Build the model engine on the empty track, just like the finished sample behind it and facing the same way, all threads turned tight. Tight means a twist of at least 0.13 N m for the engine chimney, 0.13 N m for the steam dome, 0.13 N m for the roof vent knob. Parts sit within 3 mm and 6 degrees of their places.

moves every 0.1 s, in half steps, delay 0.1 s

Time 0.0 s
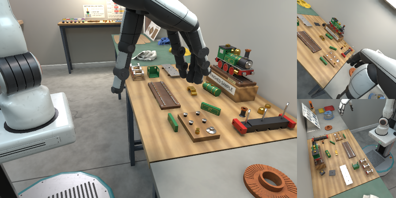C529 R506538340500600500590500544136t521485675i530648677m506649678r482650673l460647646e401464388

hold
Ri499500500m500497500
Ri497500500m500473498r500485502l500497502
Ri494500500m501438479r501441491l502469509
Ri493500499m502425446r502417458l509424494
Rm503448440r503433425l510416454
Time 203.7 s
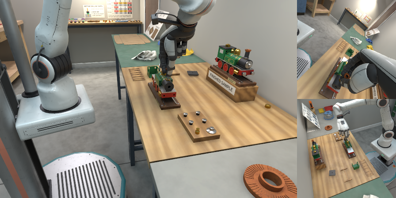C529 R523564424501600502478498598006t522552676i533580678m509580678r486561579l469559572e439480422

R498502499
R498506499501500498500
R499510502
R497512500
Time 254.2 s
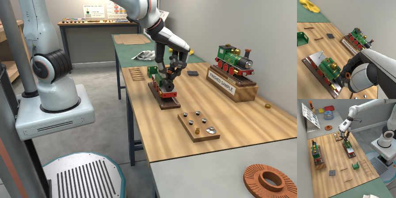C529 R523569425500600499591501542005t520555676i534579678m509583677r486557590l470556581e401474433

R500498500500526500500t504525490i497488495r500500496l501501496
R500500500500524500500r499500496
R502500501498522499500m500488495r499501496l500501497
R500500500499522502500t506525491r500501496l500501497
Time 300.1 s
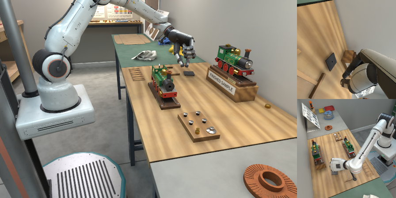C529 R555582499502571429600500503000t521552676i524575679m509562605r486557594l470555585e450497473

R522518526500506500500t500487500i498517500
R533528541500508500500t500484500i499517500
R537534546501510498500t500483500i500516499
R529536534t500483500i500518500
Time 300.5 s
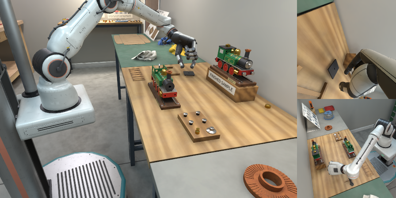C529 R561586506499571429600500499021t521537677i522596679m509562605r486557594l470555585e455505478

R516534518498504499500t500487500i500513500
R506518505t500493500
hold
hold
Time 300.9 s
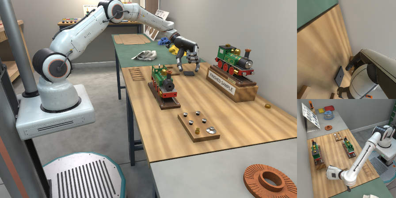C529 R564593510497570429600500495043t521522677i522611678m509562605r486557594l470555585e461516484

hold
R500510497
R501520496503500500500
R501522496
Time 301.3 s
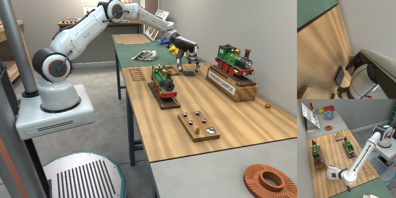C529 R564594510497571429600500495044t521522677i522612678m509562605r486557594l470555585e461516484

R500514497
hold
R498500499
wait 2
Rt501507500i500495500
hold
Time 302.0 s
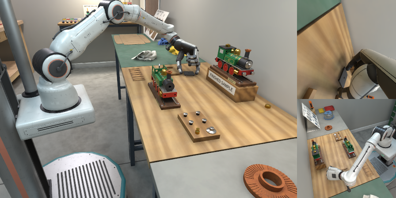C529 R564597510497571430600499495044t521522677i521612678m509562605r486557594l470555585e461517484

Rt501507500i500494500
Rt501505500i500494500
Rt501505500i500494500
Rt501503499i501496499r500500499l500500499
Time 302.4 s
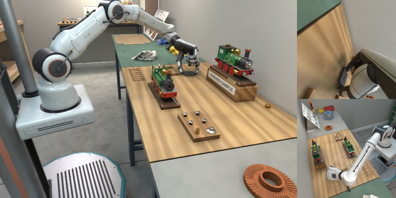C529 R564597510497571430600500495035t521528677i521606679m509562605r486557594l470555585e461517484

Rt501507499i501493499m500500496r500500496l501501497
Rr500500496l501501496
R497490495t501508499i501492499m500500495r500500496l501501496
R492472491500498500500m500500496r500500496l501501496
R481454479501496498500m500500496r500500496
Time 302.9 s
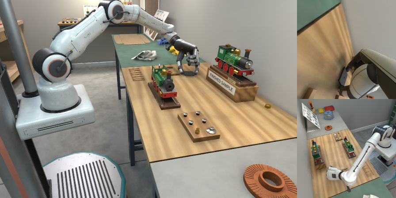C529 R564596510497571430600500495034t521529677i521605678m509562601r486557590l470556581e461516484

R462448461501494498500t500505499i500494499m500500496r500501496l500501497
R450448445500492500500t500503500i500496500m500500496r500501496l500501497
R443446440502492501500t500498501i499501501m499499509r500500508l500498507
R461462457t500500501i499499501
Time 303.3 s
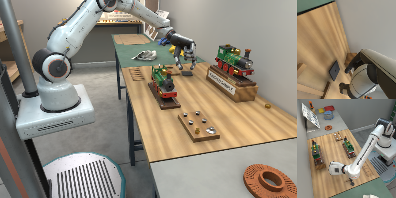C529 R557586502501571430600499500021t522537675i522596677m509562595r486558584l470558576e453502476

R483482480499500502500t500502501i500497501m500500508
Rt500504500i500495500
R502500501499500502500t500505500i500494500
Rt500505500i500494500
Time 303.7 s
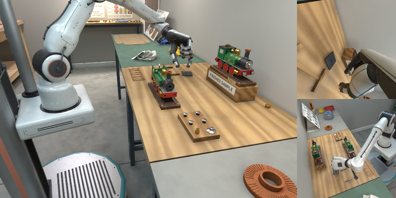C529 R552582497502571430600499503018t522538677i522594679m509561605r486557594l470555584e448494471

Ri500494500
Rt499504500i500493500
Rt499504500i500493500
Rt500504500i501493500
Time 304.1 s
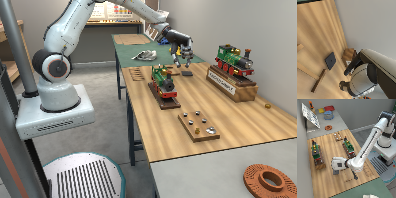C529 R552582497502571430600500503009t522543677i522587679m509562605r486557594l470555584e448495471

Rt500504500i501493500
Rt500505500i501493500
Rt500505500i501493499
Rt500503500i500499500
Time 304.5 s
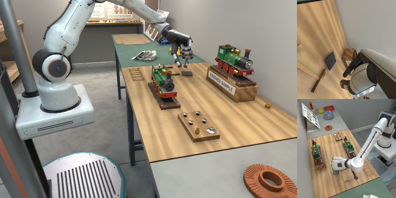C529 R552582497502571430600500503000t521549677i523578679m509562605r486557594l470555584e448495471

R502498507506500499500t500496500i499511500
R509500520514502499500t500494500i498512500
R516500537521504500500
R520502548527504499500
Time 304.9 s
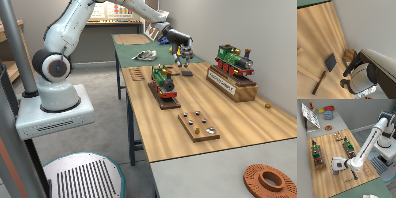C529 R553582500502574433600499502003t521548677i522584678m509562605r486557594l470555584e448495471

R523506553531504497500
R523512550531504497500
R521522546528502497500
R519532539525502498500
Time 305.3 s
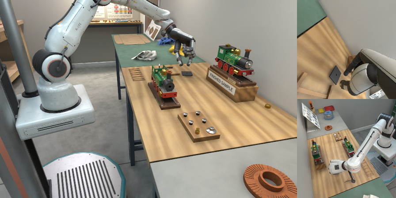C529 R558584512501587450600498498007t521546677i522586678m509562605r486557594l470555584e451498473

R513538529520502498500
R509540518514502499500
R505534504510500498500
R501520490
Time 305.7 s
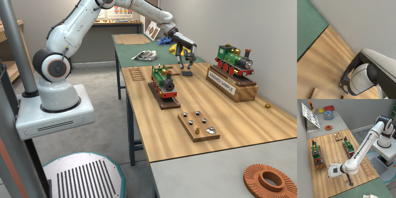C529 R561593520500593462600498496007t521546677i522586678m509562605r486557594l470555584e454501475

R498508477
R497500469
R498500462
R498500459
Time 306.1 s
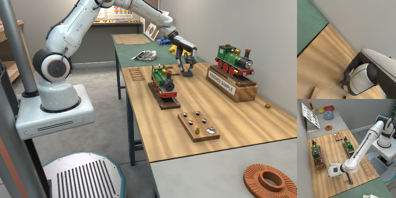C529 R561596515501593464600497497006t521546677i522586678m509562605r486557594l470555584e453498471

R498500459
R496500461
R498500462
R498500462
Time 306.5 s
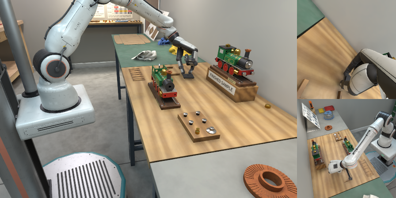C529 R561596508501593465600497497006t521546676i522586678m509562605r486557594l470555584e452495468

R499500473
hold
Rt500499500
hold
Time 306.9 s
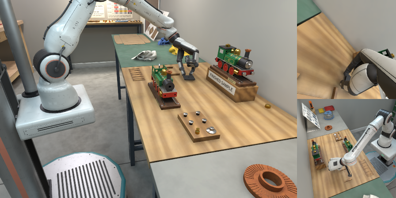C529 R561596503501593465600497497006t521546676i522586678m509562605r486557594l470555584e451493465

hold
R498490499497500500500t499492501i499507500
R498474499493500499500t499485500i499512499
R500470497484500500500t500483500i500516500
R499478492474500499500t501485500i500517500
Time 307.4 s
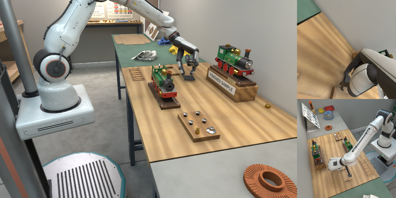C529 R561594503501592462600497497017t521538677i521592678m509562605r486557594l470555584e451493466

R500488487467498501500t501489500i500514500
R499490486465498502500
R500490484463498500500
R500492484460498501500
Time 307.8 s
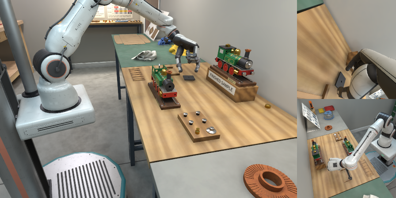C529 R561589500501582443600498498042t521522677i521611678m509562605r486557594l470555584e453498471

R500500484463500500500
R499510486466500500500
R497518487473500501500
R498526490482500500500
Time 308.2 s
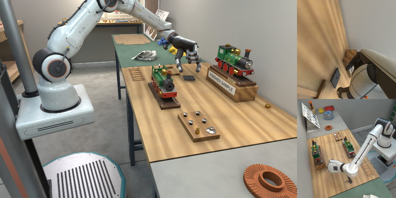C529 R561589495501564423600497499044t521522677i521612678m509562605r486557594l470555584e456505477

R499522494
R500510497497500500500
hold
hold
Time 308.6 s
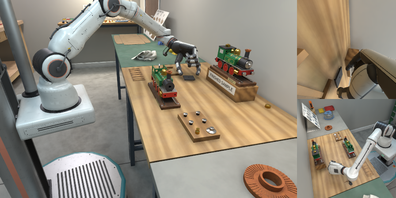C529 R561593494501557418600498499044t521522677i521612678m509562605r486557594l470555584e458509480

R498510496500498500500
R497522495
R497524495500498500500
R500516497
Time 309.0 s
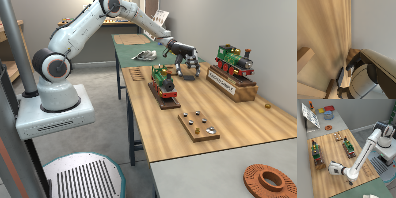C529 R561595494501557418600498500044t521522677i521612678m509562605r486557594l470555584e459510480

R498508499
hold
hold
hold
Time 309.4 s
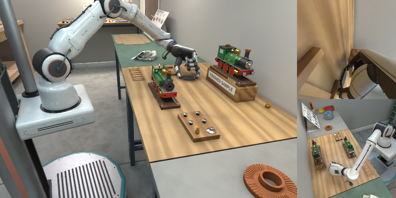C529 R561597494502557418600498501043t520522677i521612678m509562605r486557594l470555584e459510481

Rt502507500i500495500
R500500497
Rt502507500i500495500
R500500497t502505500i500496500
Rt502505500i500496500
Rt502502500i500498500
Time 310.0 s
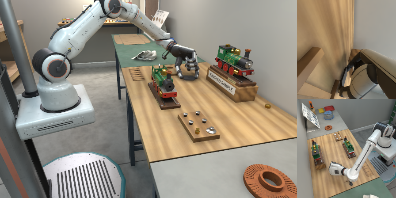C529 R561598494502557418600498501035t519527677i521606678m509562605r486557594l470555584e459510481

Rt502506499i500495499m500500497r500500497l500501498
Rt503507499i501494499m500499495r500500496l501501496
Rt503508499i501493499r500500496
Rm500500495r500500496l501501496
Rm500500495r500500496l501501497
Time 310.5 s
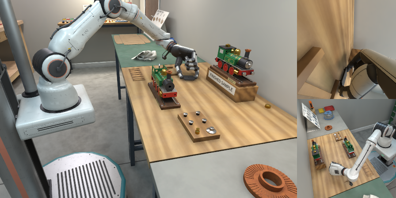C529 R561598494502557418600498501033t519528676i521605678m509561600r486557589l470556580e459510481

Rm500500496r500501496l500501497
Rm500500496r500501496l500501497
Rm500500496r499501496l500501497
hold
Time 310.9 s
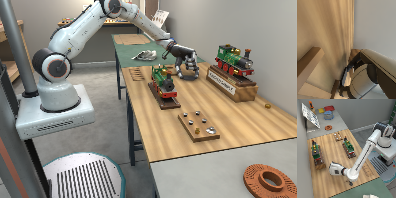C529 R561598494502557418600498501034t519528676i521605678m509561594r486558584l470558576e459510481

Rm500501497r499501497l500501498
hold
Rm500502498r500502498
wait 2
Rt501504500i500497500
Rt499500500i500499500m500499500r500499500
Rt500499500i500501500
Rt500498500i500502500
Rt501498500
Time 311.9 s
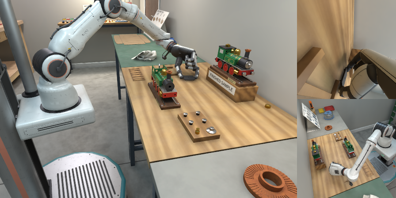C529 R561598494502557418600498501036t519527677i521606678m509562590r486559581l469559573e459510481

hold
Ri501502500
Rt501498500
hold
R498502499500500497500
Rt501499500
Ri500501500
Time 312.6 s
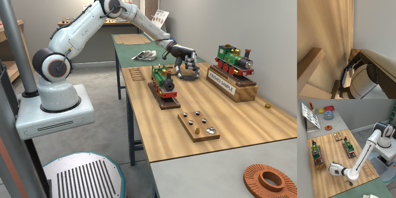C529 R561598494503557418600497501039t518524676i522609678m509562590r486559581l469559573e459510481

hold
Rt503500500
hold
Rt504506500i500496500m500499516r500498513l501496511
R498502496501500498500
Ri500496500
Rt504505500i500501500
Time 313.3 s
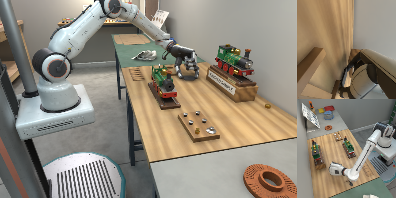C529 R561598494503557418600496501036t518526676i521606678m509561603r486557591l470555582e459510481

Rt504503500i500498500m500501500
Rt504507499i501494499m500500496r500501497l500501497
Ri501493499m500499495r500500496l501501496
Rt504507499m500500495r500500496
Rm500500495r500500496l501501496
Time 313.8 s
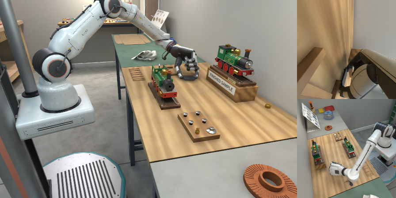C529 R561598494503557418600496501034t518528676i521605678m509561602r486557591l470556582e459510481

Rm500500495r500500496
Rt504507500m500500496r500501496l500501497
Rm500500496r500501496l500501497
Rm500500496r500501496l500501497
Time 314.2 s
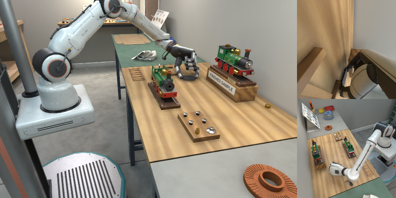C529 R561598494503557418600496501034t518528676i521605677m509561596r486557586l470557578e459510481

R500500497502500501500
R500498497500500503500m500501498r499502498l500501498
R500496497499500504500
R500494497501498506500i501494500m500502498r499502498
